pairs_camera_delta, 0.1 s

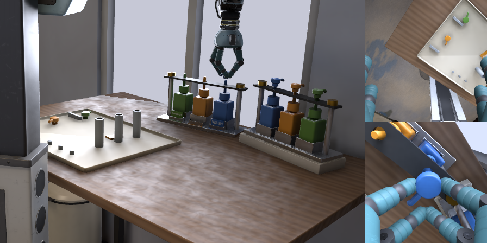R 136 -151 1587, -3 96 27, 98 -2 18, 20, tips 19 -15 130, 19 21 130, -19 4 130, -19 -6 130. L -472 -443 1531, -6 96 27, 99 8 -7, 112, tips 19 66 131, 19 -66 131, -19 -66 131, -19 66 131. Base. Camera 478, 6 -96 -28

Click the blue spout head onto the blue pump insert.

R: position x=+0 y=+12 z=+3 rotation rx=+0.0 ry=+0.0 rz=+0.1 grip=-14 thumb thumb_x=+0 thumb_y=+25 thumb_z=-14 index index_x=+0 index_y=-39 index_z=-25 middle middle_x=+0 middle_y=-36 middle_z=-29 ring ring_x=+0 ring_y=+35 ring_z=-28 | L: position x=+0 y=+0 z=+0 rotation rx=+0.0 ry=+0.0 rz=+0.0 | base forward=+0 left=+0 turn_left=+0.0
